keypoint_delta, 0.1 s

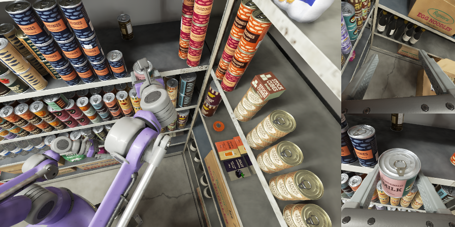R -86 429 404, -27 42 86, 95 0 30, 63. L -250 801 236, 77 63 10, 43 -41 -81, 80. Camera 793, 2 87 49, 100 -2 0

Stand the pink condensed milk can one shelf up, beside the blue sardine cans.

R492499539510498503491498497 L500500500
